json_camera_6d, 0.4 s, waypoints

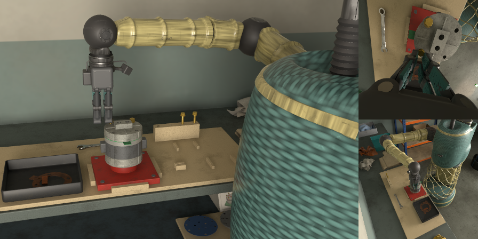R -211 -11 1202, -4 92 38, 22 38 -90, 13. Base. Camera 642, 3 -92 -38
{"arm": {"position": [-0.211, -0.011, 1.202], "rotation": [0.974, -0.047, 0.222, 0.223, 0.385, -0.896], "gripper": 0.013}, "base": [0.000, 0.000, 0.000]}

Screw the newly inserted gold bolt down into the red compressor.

{"arm": {"position": [-0.208, -0.018, 1.218], "rotation": [0.832, 0.248, -0.496, -0.552, 0.299, -0.778], "gripper": 0.007}, "base": [0.000, 0.000, 0.000]}
